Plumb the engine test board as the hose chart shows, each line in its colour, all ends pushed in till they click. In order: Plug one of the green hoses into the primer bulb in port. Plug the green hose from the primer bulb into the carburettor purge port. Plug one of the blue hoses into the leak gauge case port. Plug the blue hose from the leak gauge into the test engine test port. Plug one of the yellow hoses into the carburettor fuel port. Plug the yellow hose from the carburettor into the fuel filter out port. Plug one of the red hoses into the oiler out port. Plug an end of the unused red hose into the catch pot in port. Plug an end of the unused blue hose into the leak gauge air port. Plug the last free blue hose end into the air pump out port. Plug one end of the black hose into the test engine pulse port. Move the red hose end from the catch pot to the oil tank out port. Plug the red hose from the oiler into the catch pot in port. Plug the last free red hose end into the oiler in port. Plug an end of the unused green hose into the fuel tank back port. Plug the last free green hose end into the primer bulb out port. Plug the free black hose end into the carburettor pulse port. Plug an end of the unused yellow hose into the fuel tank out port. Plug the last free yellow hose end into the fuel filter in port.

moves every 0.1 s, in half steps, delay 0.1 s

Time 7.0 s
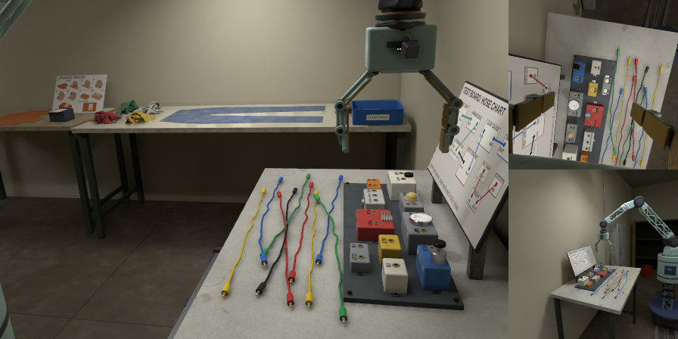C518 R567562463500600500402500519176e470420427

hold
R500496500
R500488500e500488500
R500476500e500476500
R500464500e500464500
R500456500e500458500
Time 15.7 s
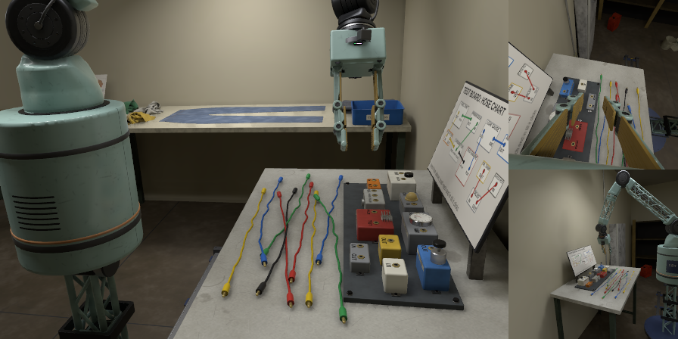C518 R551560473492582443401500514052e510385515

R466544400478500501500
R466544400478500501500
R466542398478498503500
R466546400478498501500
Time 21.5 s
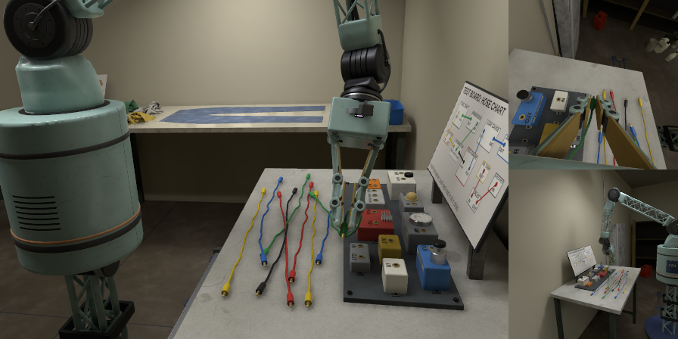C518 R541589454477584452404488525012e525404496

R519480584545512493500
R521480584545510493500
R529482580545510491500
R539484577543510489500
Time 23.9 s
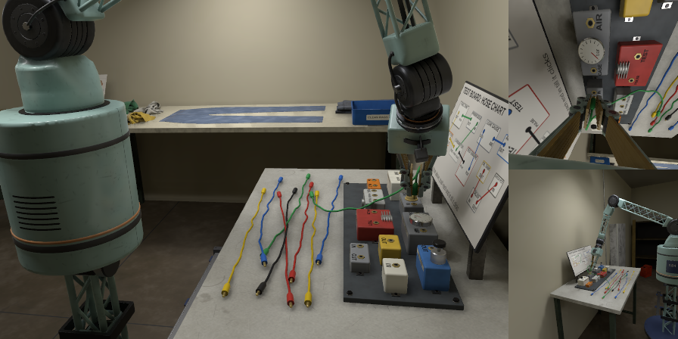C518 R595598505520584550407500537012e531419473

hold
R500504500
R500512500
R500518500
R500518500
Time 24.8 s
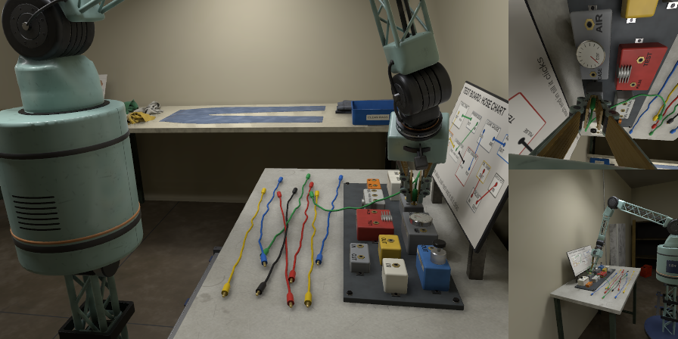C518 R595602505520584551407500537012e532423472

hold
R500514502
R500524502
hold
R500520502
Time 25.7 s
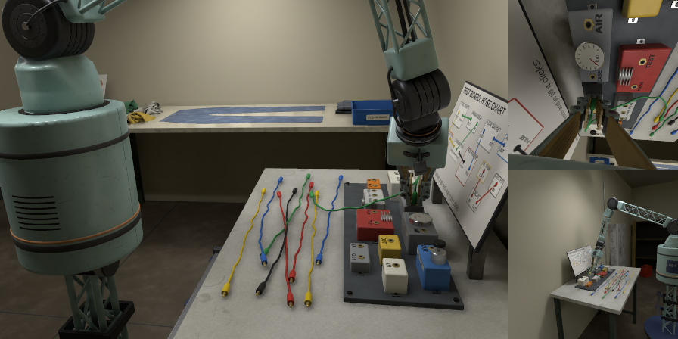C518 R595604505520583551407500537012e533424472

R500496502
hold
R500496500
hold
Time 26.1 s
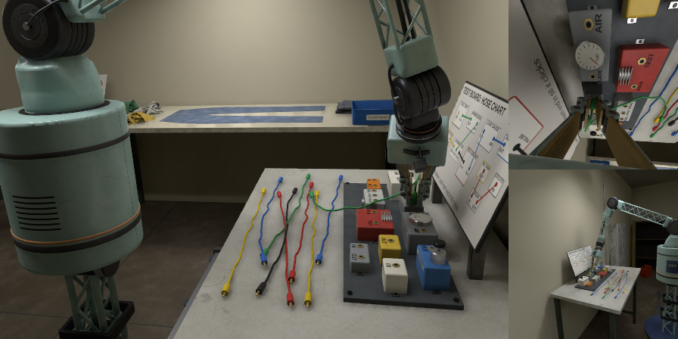C518 R595604505520585549407500537012e533423473

hold
R500498500
R500500500500500498510
hold
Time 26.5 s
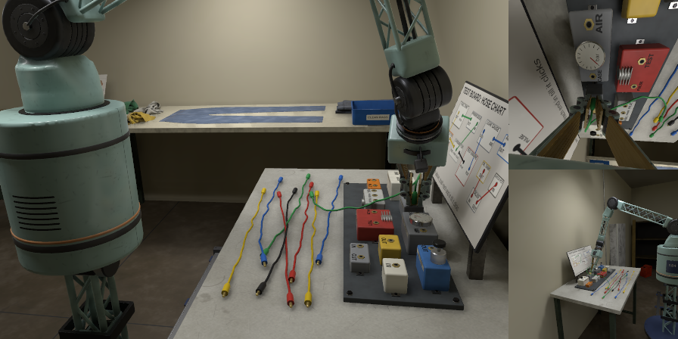C518 R595604505520584550407500537012e533424473

hold
hold
hold
hold
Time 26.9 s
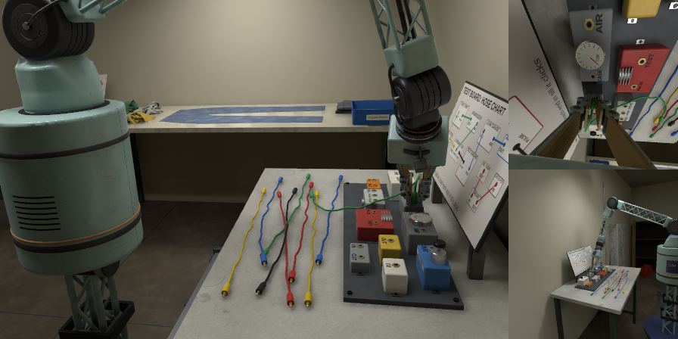C518 R595604505520585550407500537012e533424473

hold
hold
R500498500
R497492496
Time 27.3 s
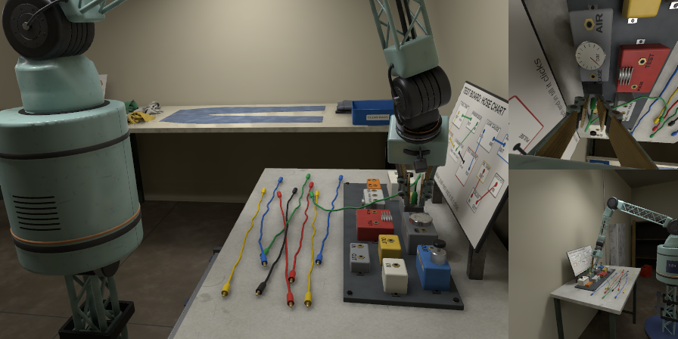C518 R595604505520584550407500537023e533424473

R494482489
R491464479
R487446472500500502500
R485424468501502506500
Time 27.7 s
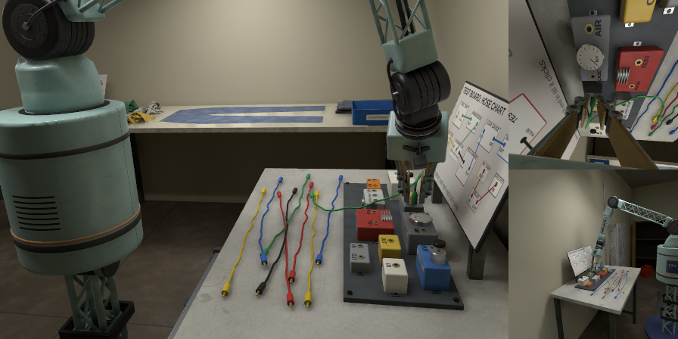C518 R594599502520584550407501537022e529417470

R481410469504506510500
R483416484505514519500
R484434503504520528500
R485458521505524534500
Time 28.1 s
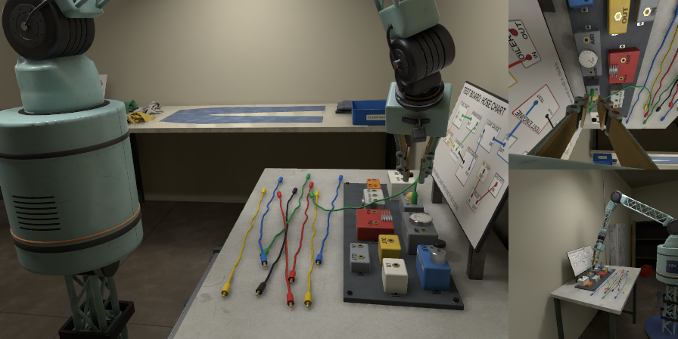C518 R590582497517585550411492544022e521405469

R482472529507524533500
R477484534507524533500
R475492536507524533506
R473496537507526531500
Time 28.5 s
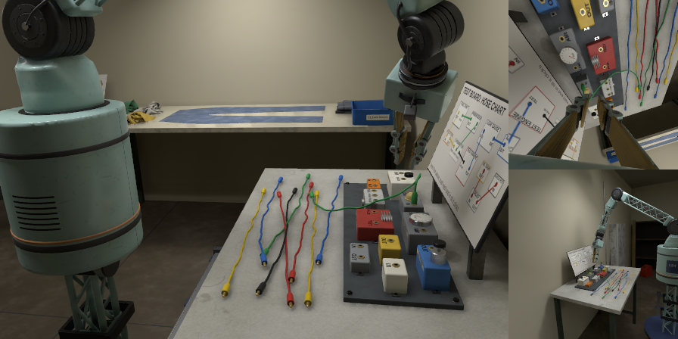C518 R586576503507586551424471559022e521402474

R475500534507524531512
R475504536507524531500
R475506536507524531507
R473506537507526531500
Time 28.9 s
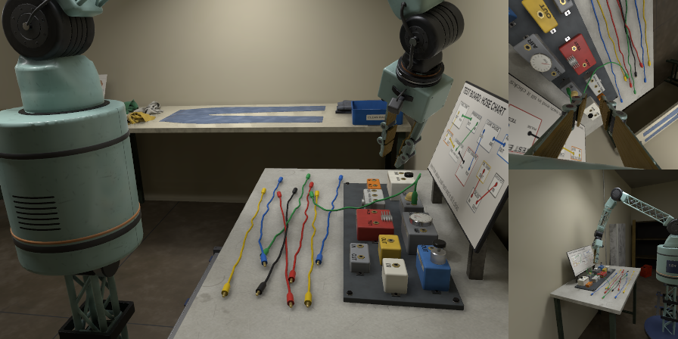C518 R581576511498584554445454570038e523404477

R473506535507526531506
R473506537509524531500
R475508536509524531504
R475508534509524531500
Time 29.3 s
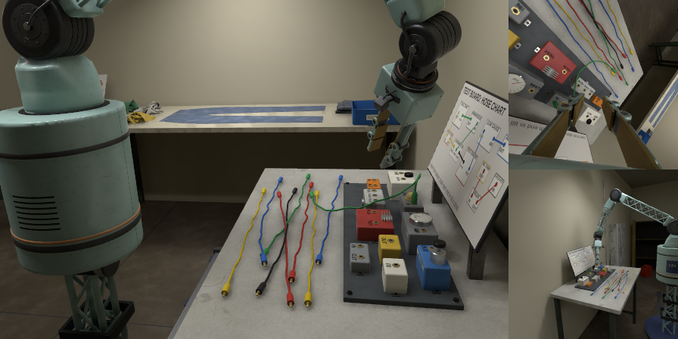C518 R575577518491580559470441575051e526408479

R473508535507526529500
R473508535507526529500
R473506535507526531500
R475506534509526531500
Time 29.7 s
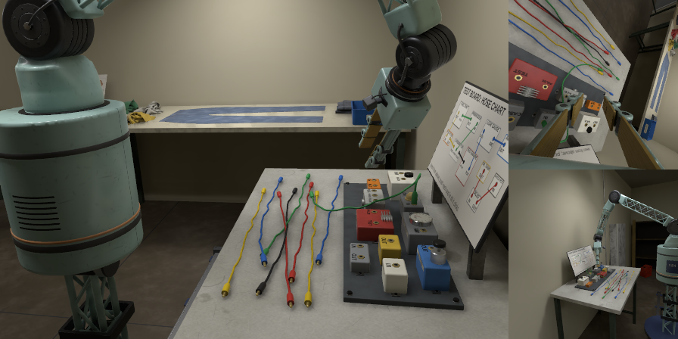C518 R570579526486575565498435576052e528412480

R473506535509526531500
R471508535509524531500
R473508535509524531500
R473508535507524529500
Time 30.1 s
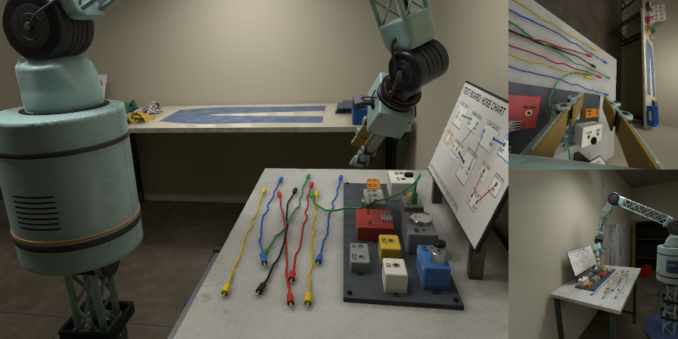C518 R564581533483568571527434570052e531416481

R471506535507526529500
R471508535507526531500
R473508535509526531500
R473508535509526529500
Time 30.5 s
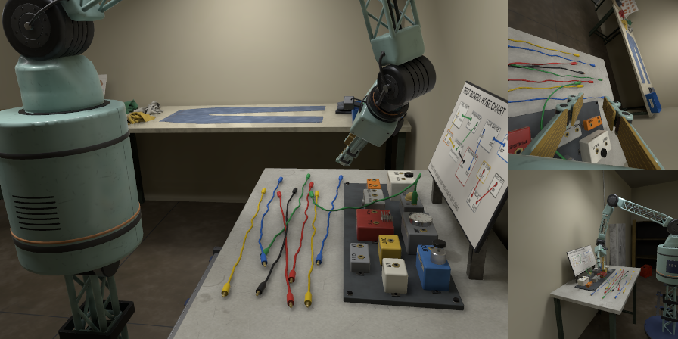C518 R559582540482561577553440560052e533420481

R471506535509526529500
R471508535507526531500
R473510535507526531500
R471512535507526529500
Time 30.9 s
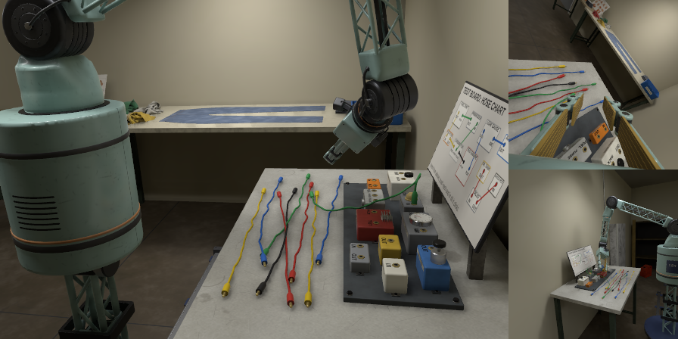C518 R553584548485554583575452545052e535425482

R473514533509526529500
R472518531509526531500
R474522530507524531500
R474526528507524529500
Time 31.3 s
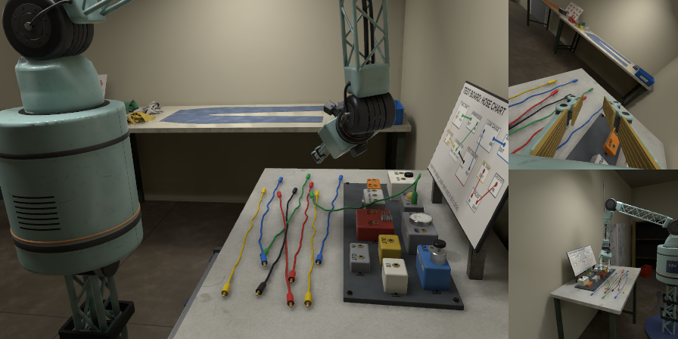C518 R547587555490547588591468527052e538431483

R476530528507526529500
R477536524507526529500
R479540524507524529500
R481548521506522525500
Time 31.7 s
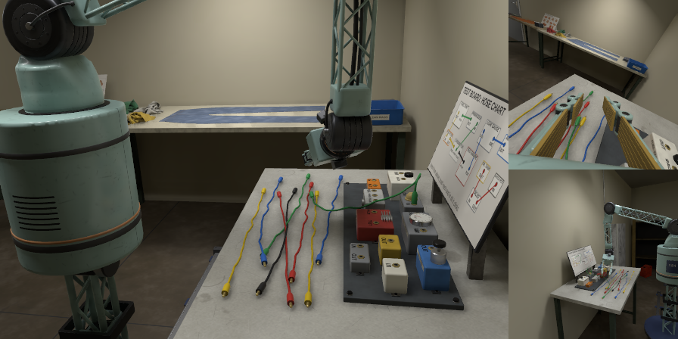C518 R543594560497542591599488509052e542442484

R483556521505518519500
R486556516502510510500
R490554514501504504500
R493542507
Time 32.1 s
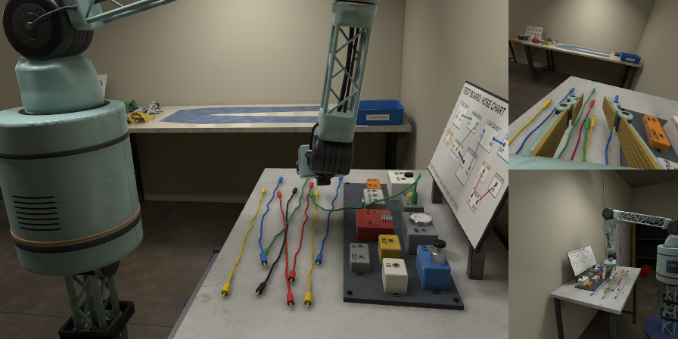C518 R539605564501539592600500499052e546455486

R495530505
R498514502
hold
hold
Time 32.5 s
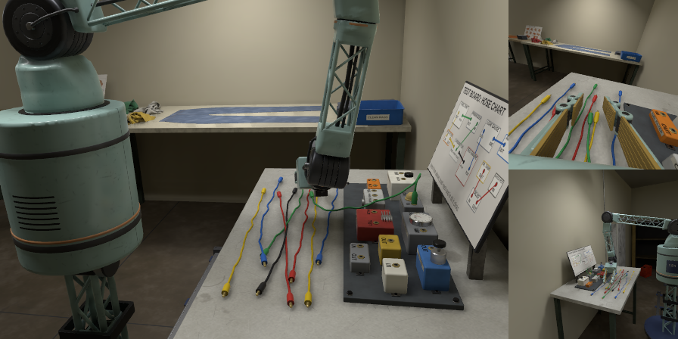C518 R539610565501539592600500499052e547460486

hold
R501500492498500500462
R503502479496496501500
R504504459492492499500
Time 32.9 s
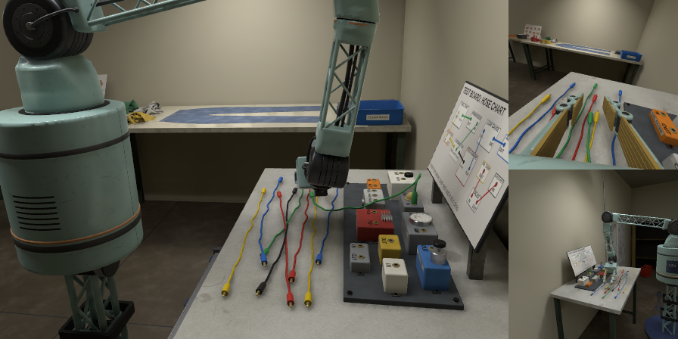C518 R539610564501540592600500499050e547458485

R507506442489488498500
R508506426486484498500
R512508413484480499500
R512510409482478499500
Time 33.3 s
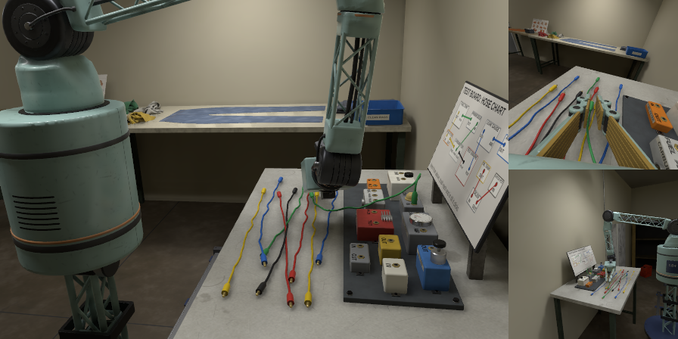C518 R540611551494546589600499507014e544453475

R510510411482480499500
R508516426484482501500
R507520440486486500500
R505528465490490500500
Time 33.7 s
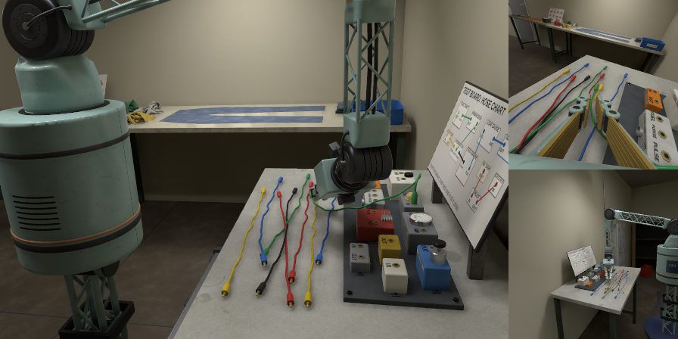C518 R542614534483555582598499520014e542450468

R502528486
R500526498
R500520500
R500510498
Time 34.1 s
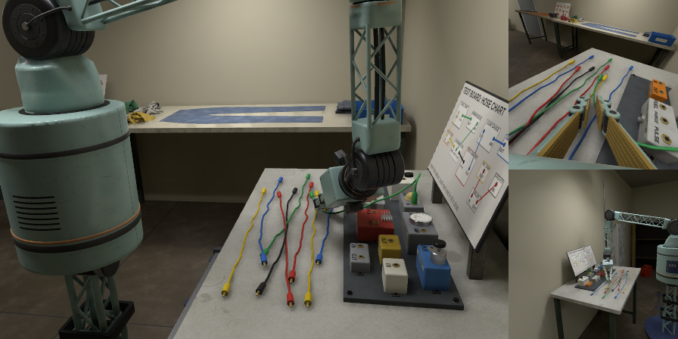C518 R542619531481557580597500523014e543454467

hold
R500506500498500500486
hold
hold
